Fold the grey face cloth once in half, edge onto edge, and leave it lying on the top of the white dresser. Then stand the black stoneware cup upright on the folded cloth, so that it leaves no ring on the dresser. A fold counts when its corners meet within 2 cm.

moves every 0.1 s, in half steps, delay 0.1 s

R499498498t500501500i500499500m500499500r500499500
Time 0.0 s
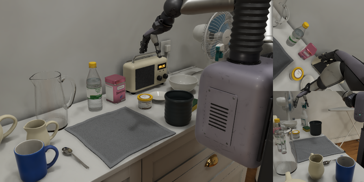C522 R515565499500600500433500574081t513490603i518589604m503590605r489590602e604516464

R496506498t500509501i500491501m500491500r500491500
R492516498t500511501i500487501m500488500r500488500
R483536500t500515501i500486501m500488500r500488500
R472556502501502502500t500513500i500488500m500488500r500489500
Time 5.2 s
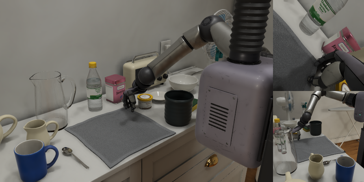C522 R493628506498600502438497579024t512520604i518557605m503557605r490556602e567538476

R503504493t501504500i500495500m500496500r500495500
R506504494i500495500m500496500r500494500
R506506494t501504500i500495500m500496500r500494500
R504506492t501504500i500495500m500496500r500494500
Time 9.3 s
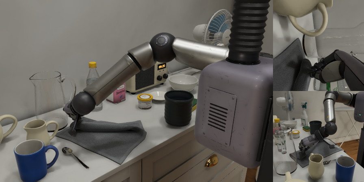C522 R445622461514582556418478553000t512530605i519542605m504542606r489538602e521551442

R497520492503500501500e499526498
Re500516500
hold
hold
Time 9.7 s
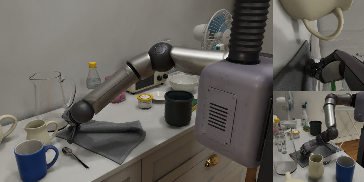C522 R444624460514581556418477553000t512530605i519542605m504542606r489538602e521555442

R500498500
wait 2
Rt506536480i496478488m501489493r500502501
Rt503518492i498494497m500501498r499511502
Rt501493500i499514501m500513500r498523501
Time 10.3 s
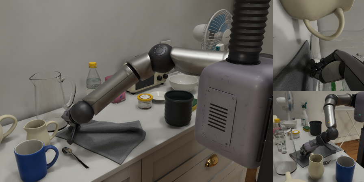C522 R444624461514581556418477553000t511531605i518543606m503544605r489544603e521555442

Rt501482500i500521501m500522500r499523501
Rt502479500i499524499m501521500r501515499
Rt501485499i500516498r502509499
R502498499t500494500i500506499m501505500
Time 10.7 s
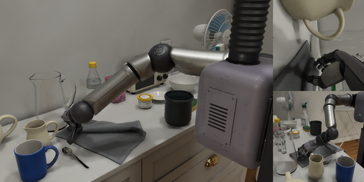C522 R444624461514581556418477553041t513513604i518566605m504566605r489564603e521555442

Rt500499500m500501500
hold
Ri500499500
R502494499
R501482497497496499500
R503464493494492499500
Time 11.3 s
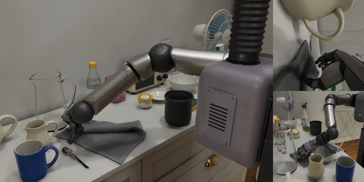C522 R444624461514581556418477553041t513513604i518566605m503566605r490566602e521554442

R505442489492486498500
R515430487488480496500t500501500
R534428489482472495500
R553442493478464493500
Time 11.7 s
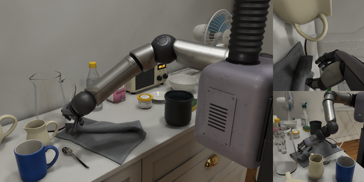C522 R446615459510584553413481546041t513513604i518566605m503566605r490566602e526543448

R571462498477460494500e588436583
R580478501476458492500e598452584
R587490504476458492500
R588494506476458492500
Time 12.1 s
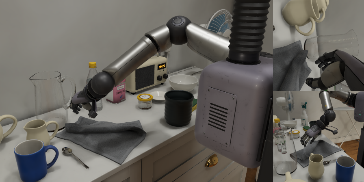C522 R457609459502590543404490527040t513513604i518566605m503566605r490566602e541534462

R588496506474458494500
R588496506474458494500
R585496505474458494500
R585498505476458492500
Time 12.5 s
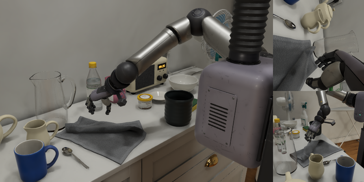C522 R473609459497596527400496501040t513513604i518566605m503566605r490566602e559530471

R587502504476458492500e591482520
R587508504476458492500e586490517
R587518504476458492500e589518524
R584526503477460494500
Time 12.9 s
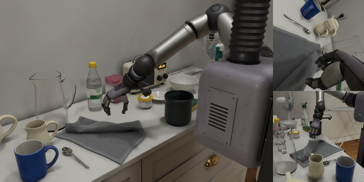C522 R488610460496599512403499477040t513513604i518566605m503566605r490566602e575529474

R578532501478464496500
R565532500482470495500
R549524498488478496500
R531516496492484498500
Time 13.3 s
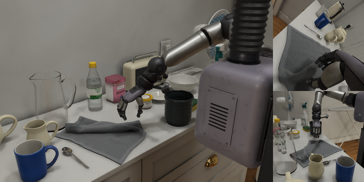C522 R499615460497600501408498462040t513513604i518566605m503566605r490566602e588540479

hold
R506504498
hold
hold
